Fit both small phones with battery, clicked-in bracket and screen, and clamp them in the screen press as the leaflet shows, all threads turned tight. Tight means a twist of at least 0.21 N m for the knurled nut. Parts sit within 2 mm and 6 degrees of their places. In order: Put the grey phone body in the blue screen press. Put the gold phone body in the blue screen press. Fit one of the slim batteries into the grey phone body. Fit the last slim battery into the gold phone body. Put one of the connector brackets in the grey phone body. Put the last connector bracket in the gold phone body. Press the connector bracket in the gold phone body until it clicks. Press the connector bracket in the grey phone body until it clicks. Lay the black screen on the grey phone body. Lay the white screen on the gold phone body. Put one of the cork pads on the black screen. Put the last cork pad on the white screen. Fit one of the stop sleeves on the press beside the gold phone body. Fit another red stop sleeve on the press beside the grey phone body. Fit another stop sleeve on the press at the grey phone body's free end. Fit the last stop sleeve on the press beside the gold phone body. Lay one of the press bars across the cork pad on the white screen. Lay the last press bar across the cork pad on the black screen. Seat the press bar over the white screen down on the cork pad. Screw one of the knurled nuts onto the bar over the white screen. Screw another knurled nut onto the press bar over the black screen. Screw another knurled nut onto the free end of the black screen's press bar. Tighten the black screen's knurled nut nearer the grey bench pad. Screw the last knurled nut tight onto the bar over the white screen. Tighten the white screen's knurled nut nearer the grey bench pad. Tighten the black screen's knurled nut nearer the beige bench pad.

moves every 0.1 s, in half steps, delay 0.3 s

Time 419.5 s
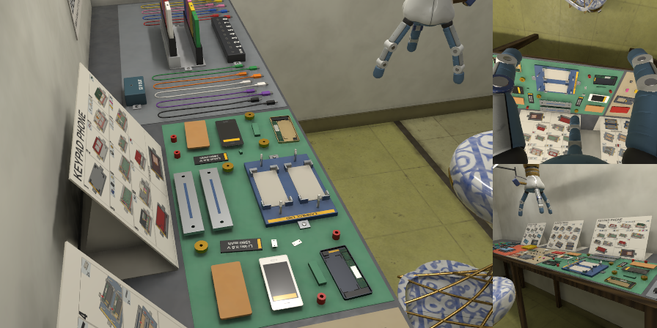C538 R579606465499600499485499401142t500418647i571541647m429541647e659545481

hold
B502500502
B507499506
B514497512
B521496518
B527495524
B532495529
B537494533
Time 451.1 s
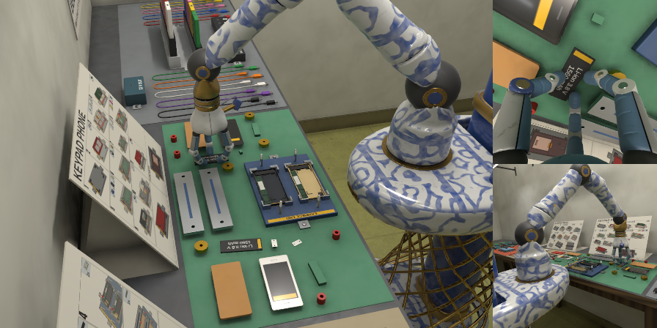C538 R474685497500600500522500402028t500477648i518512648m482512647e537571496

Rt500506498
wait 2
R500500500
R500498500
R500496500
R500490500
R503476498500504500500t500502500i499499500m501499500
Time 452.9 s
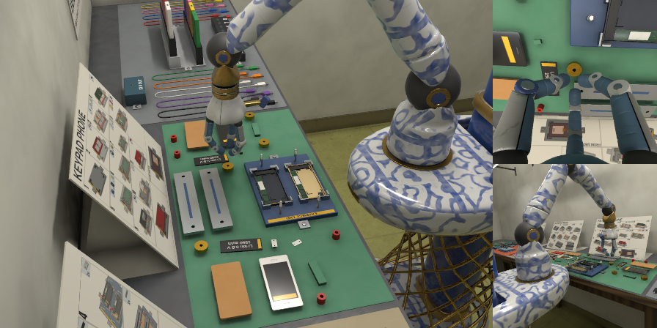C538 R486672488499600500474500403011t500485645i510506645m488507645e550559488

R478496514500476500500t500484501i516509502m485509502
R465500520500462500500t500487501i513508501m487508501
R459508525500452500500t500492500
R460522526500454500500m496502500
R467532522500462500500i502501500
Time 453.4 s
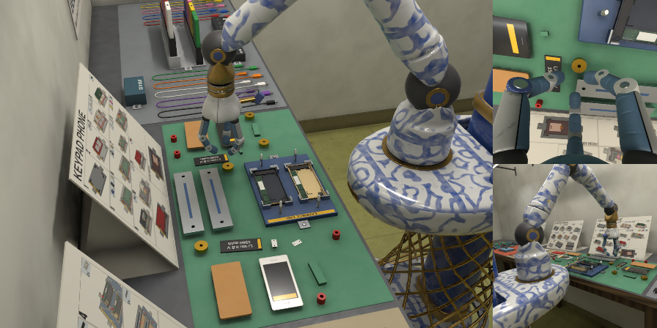C538 R481671491500600500491500400040t500471647i524514647m476514647e547562490

R479532511500476500500
R491526504500488500500
R498516501
hold
hold
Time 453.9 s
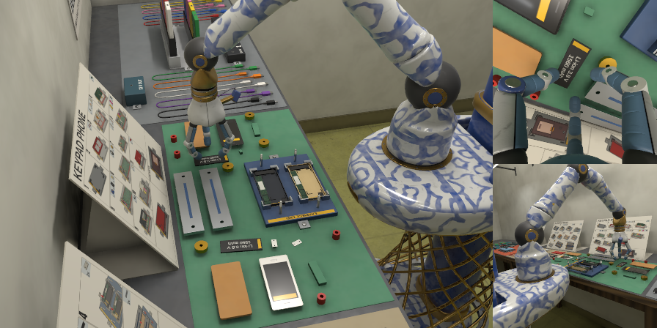C538 R474679496501600500521500402049t500468646i528516647m472516647e539569495

hold
R498508501
R499516503501498502500
R499520503
R500520500
R500516500
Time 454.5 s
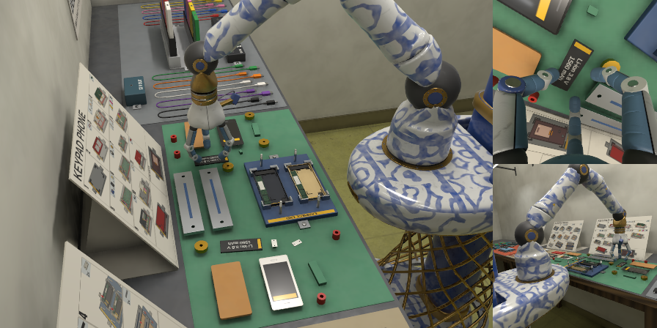C538 R473681496500600500521500402049t500468646i528516647m472516647e538570495

R500510500
hold
hold
hold
Rt500505500i495497500m505497500
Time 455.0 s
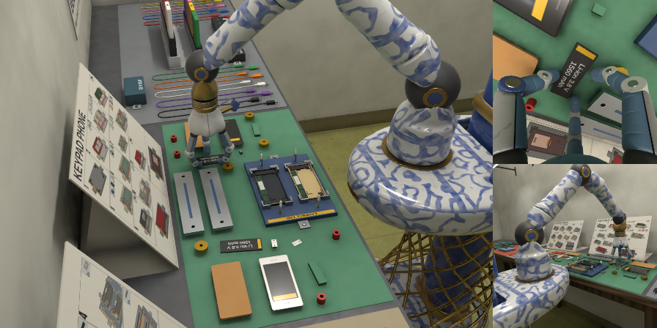C538 R473685496500600500522500402049t500468646i528516647m472516647e537571495

Rt500511500i490494500m510494500
Rt500511500i489493500m511494500
Rt500512500i489494499m510494499
Rt500502499i496498498m504498498
R502502499t500503498i496497497m503497497
hold
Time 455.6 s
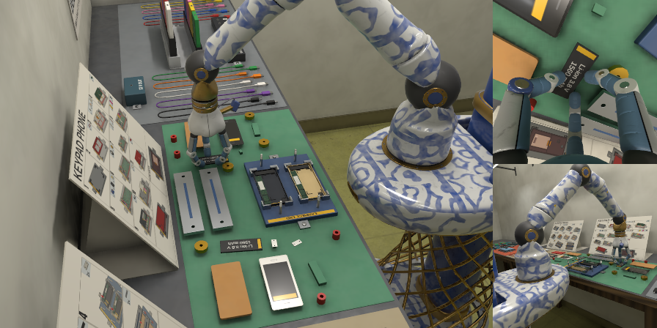C538 R473685496499600500522501402028t500477647i518512648m482512647e537571495

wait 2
R500500500
R500498500
R500494500
R500490500
R503478498500504500500
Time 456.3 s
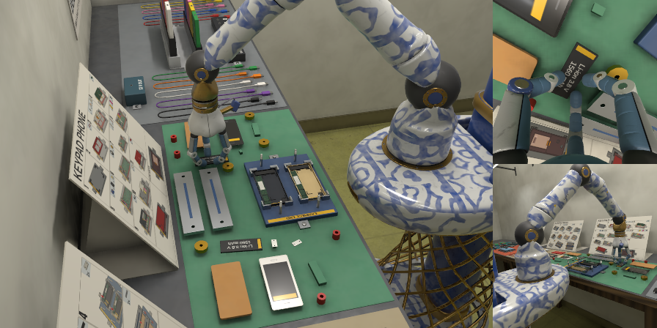C538 R473685496500600500522501402026t500476647i516511646m484511645e537571495

R510466493500512500500
R527462482500532500500
R542466470500552500500
R557478460500568500500
R566490455500580500500
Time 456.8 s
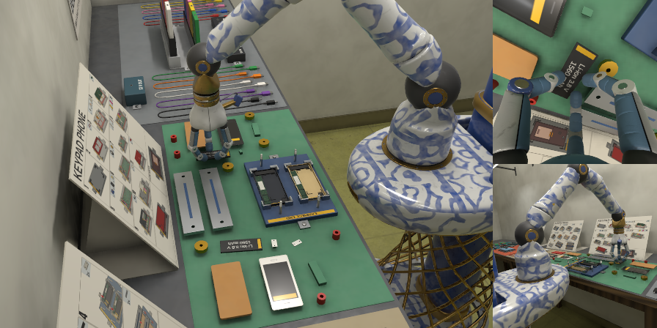C538 R476678494500600500510500400026t500476647i516511646m484511645e541567493

R570496450500586500500
R570498450499586498500
R571498451499586498500
R568498453500584500500
R559500459500572500500
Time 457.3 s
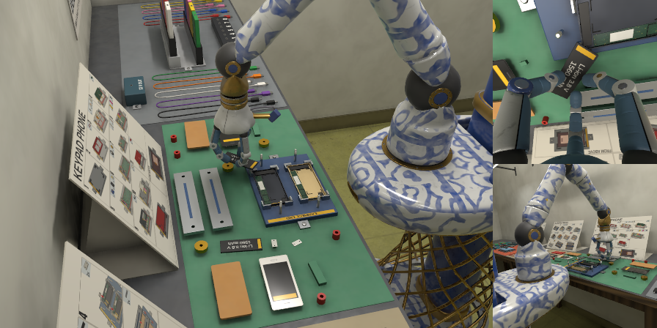C538 R494675481499600500439499421026t500476647i516511646m484511645e554557482

R549502465499560498500
R534508475499542498500
R521514484501526497500
R508510495501512497500
R502504499
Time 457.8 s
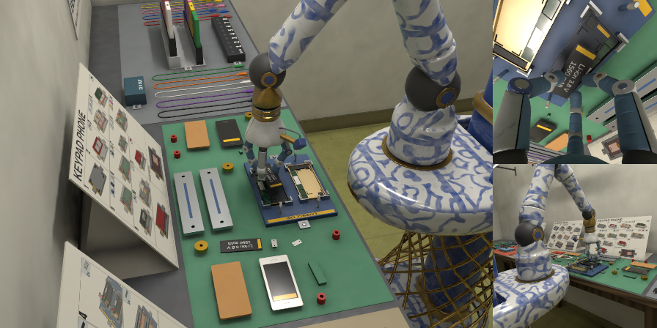C538 R509676470499600500404499471026t500476647i516511646m484511645e563553476

hold
hold
R497500499
R496504498498502501500
R497510499
R500514500
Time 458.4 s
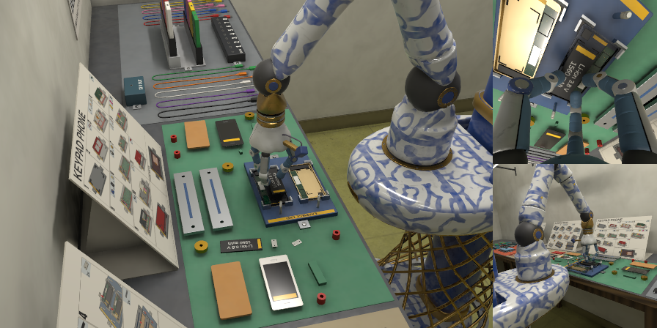C538 R510678470500600500403500477026t500476647i516511646m484511645e562553475

R500514500
R500512500
R500506500
hold
hold
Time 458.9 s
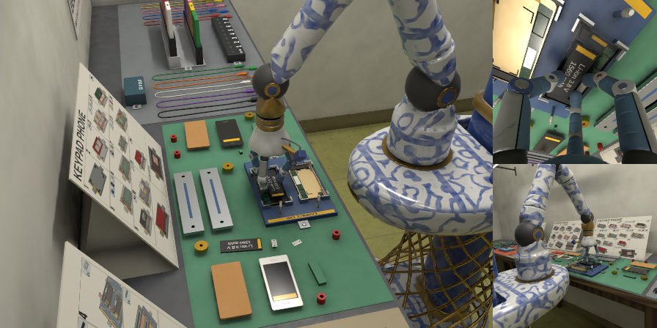C538 R510681469500600499403500477026t500476647i516511646m484511645e560555475

Ri500498500
Rt500501499i503499500m498499500
Rt500499500i506501501m495501501
Rt500498500i507502501m494502501
Ri506502501m494502501
Rm495502501
Rm498501501
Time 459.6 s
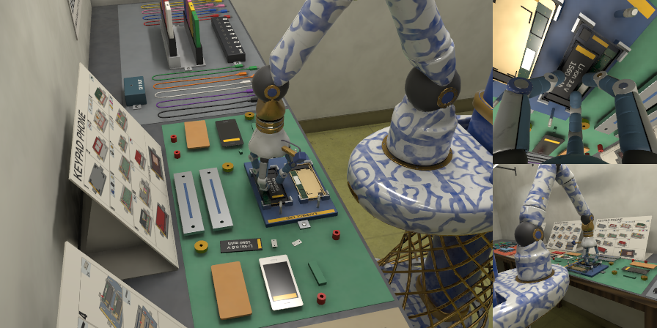C538 R510681469500600499403500477029t500476646i518511646m482511646e560555475

R500498500
R498488494500494500500
R495472484501486502500
R488472463500466500500
R479484435500442500500
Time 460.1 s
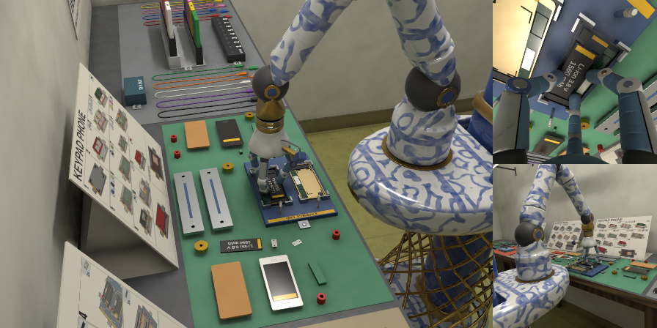C538 R510681469500600499403500477037t500474647i523513646m477513647e560554475

R470494414500424500500
R469498401500412500500
R468500397500408500500
R467500395500406500500
R469502401500412500500
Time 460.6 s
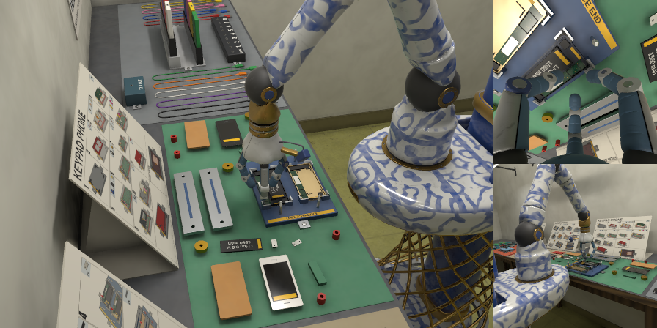C538 R504676453500600500426500432037t500474647i523513646m477513647e558556470

R472504413497424499500
R479508435497442499500
R486518461498464501500
R495520482498484501500
R498510494498494501500
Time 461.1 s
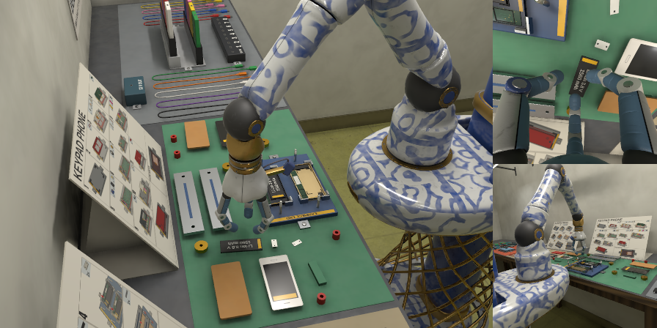C538 R496676426500600500498500400037t500474647i523513646m477513647e548565463

hold
hold
R499508503t500497500i502501500m498501500
R501516504t500493500i505503500m495503500
R502518503t500494500
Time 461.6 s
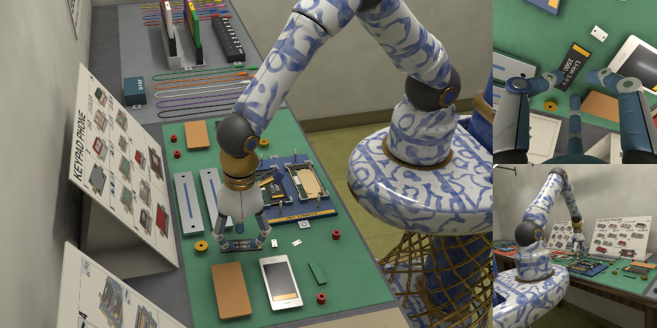C538 R495679423500600500511500401037t500474647i523513646m477513647e546567462

R501518502
R500514500
R500510500
hold
hold
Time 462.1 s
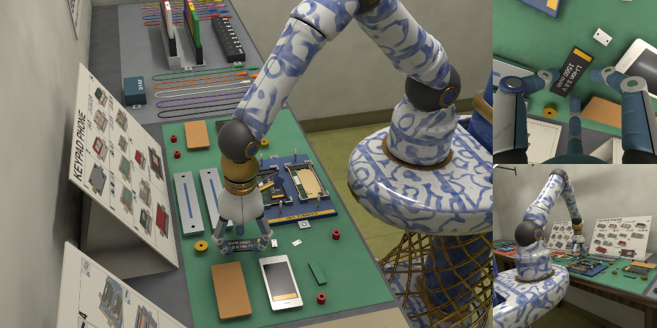C538 R495684423500600500511500401048t500468647i528516647m472516647e544569461

hold
Rt500506500i495497500m505497500
Rt500511500i490495500m510494500
Rt500512500i490494500m511494500
Rt500512500i489494500m510494500
Rt500503499i497498498m504498498
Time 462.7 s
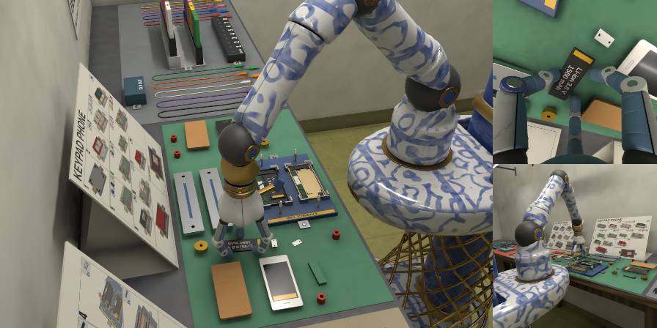C538 R495685423500600500511500401039t500473647i524514647m476514647e544569461

Rt500503497i497497497m503497497
hold
hold
R500500500
hold
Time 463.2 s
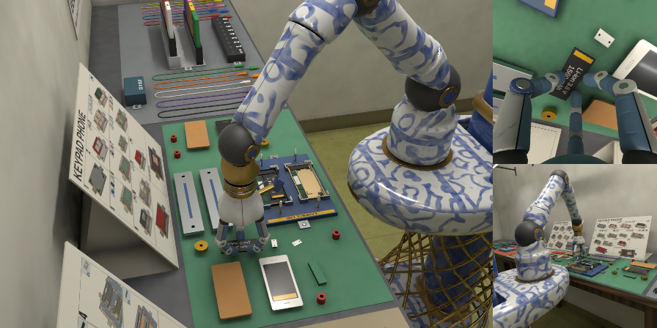C538 R495685423500600500511500401027t500476647i517512645m484512646e544569461

Rt500502500
hold
Rt500496501i504502501m496502501
Rt500490502i509505502m490505502
Rt500488501i511507502m488507502
Rt500489501i509505501
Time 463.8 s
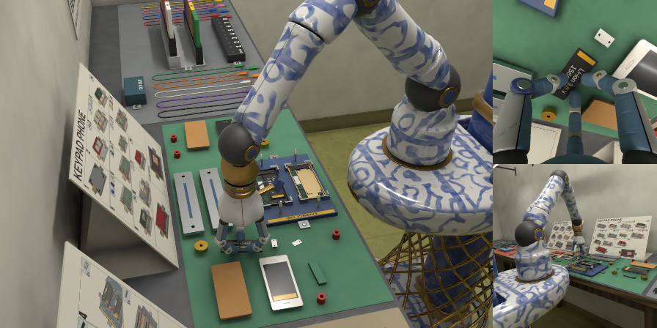C538 R495685423500600500511500401023t500480645i517510645m484510645e544569461

Ri507504501m495503500
Rt500498500i506503501
hold
Rt500501500i501501500
R500496500i499500500
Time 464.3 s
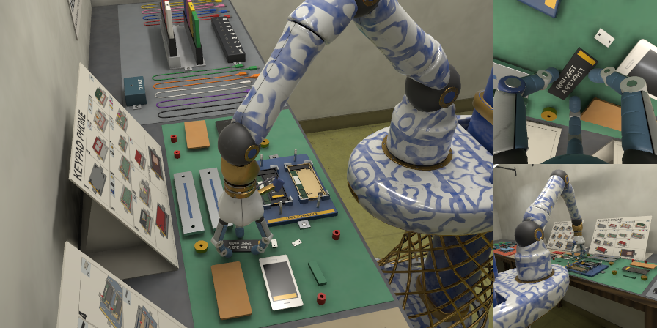C538 R495685423500600500511500401049t500467647i528516647m472516647e544569461

R500492500
R500488500e508494495
R500484500
R500480500
R498482501
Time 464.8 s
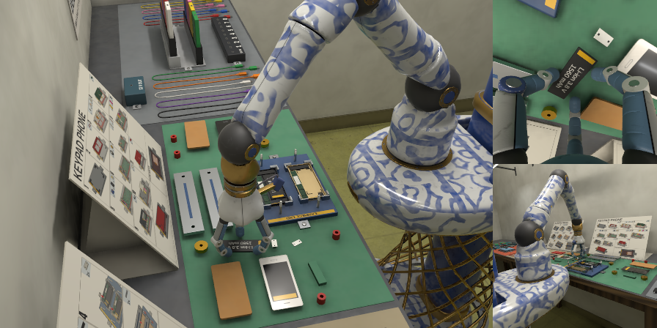C538 R495683423500600500511500401049t500468647i529517647m472516647e545568461

R500486500
R500492500
hold
hold
R502508499500510500500
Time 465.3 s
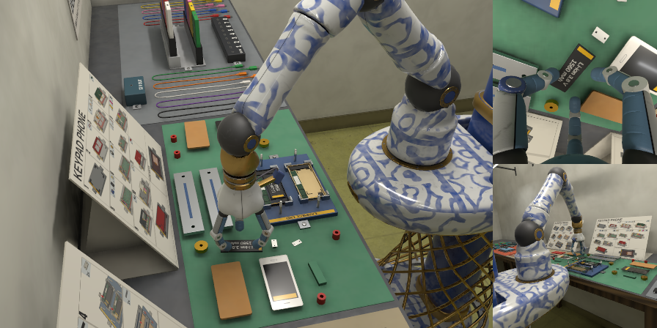C538 R495679423500600500511500401049t500468647i528517647m472516647e546567461

R501518497500520500500
R501522497500514500500
R500520500
R501516502
R501510502
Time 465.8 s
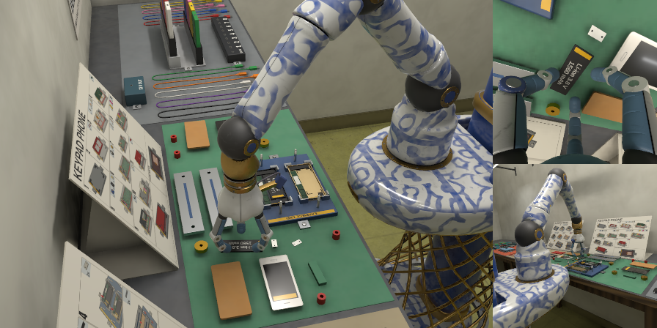C538 R495683423500600500501500400049t500468647i528517647m472516647e545568460

R500504500
hold
R500500500
hold
Rt500503500i498498500m502499500
Rt500509500i493496500m507496500
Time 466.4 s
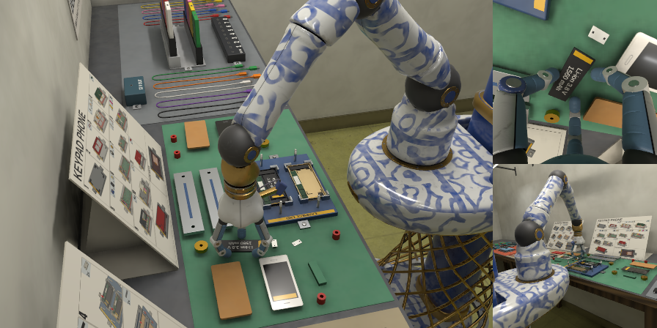C538 R495685423500600500501500400049t500468647i528517647m472516647e544569459

Rt500512500i490494500m510494500
Rt500504500i489494500m510494500
Rt500501499i494496499m501499499
Rt500503498i497497497m503497497
hold
Rt500506499i497497498m504497499
hold
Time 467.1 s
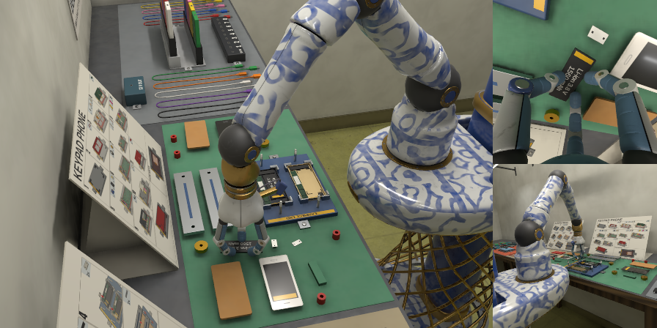C538 R495685423500600500501500400030t500476646i518512647m480512646e544569459

hold
hold
R500500500
R500498500
R500496500
R500490500
